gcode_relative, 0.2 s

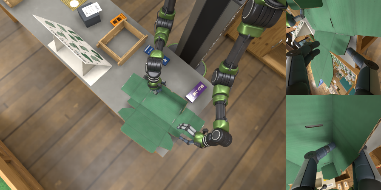R 475 82 22, -25 34 -90, -96 -20 19, 0, tips 0 -2 142, 12 11 144, -12 12 144. L 605 342 63, 22 -81 -54, 35 58 -73, 69, tips 0 44 146, 12 -43 147, -12 -43 147. Base. Camera 865 214 1167, -24 -16 -96, -67 74 5

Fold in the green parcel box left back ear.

T2 G91 G1 X-9.4 Y-7.1 Z4.9 A-5.9 B-1.7 C-4.0 S69.9
